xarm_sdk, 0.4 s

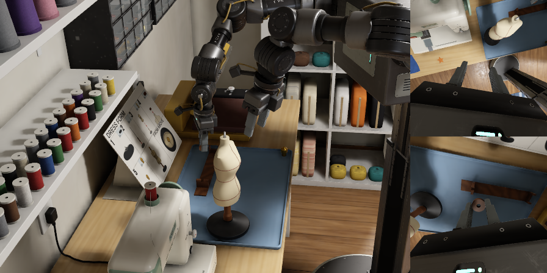R 596 -177 168, 6 0 -100, -1 -100 0, 28. L 543 278 473, 17 -19 -97, -76 -65 0, 50. Base. Camera 904 1485 1167, -16 -85 -50, -98 22 -5
right.set_servo_cartesian([595.7, -177.1, 168.2, 179.9, -3.6, -0.6])
right.set_gripper_position(218)
left.set_servo_cartesian([543.2, 277.7, 473.4, -179.9, -14.9, -49.5])
left.set_gripper_position(387)
base.move(0.0, 0.0, 0.0)

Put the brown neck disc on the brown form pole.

right.set_servo_cartesian([584.3, -93.0, 253.2, 180.2, -3.2, 18.4])
right.set_gripper_position(0)
left.set_servo_cartesian([543.0, 277.4, 473.5, -179.9, -14.9, -49.5])
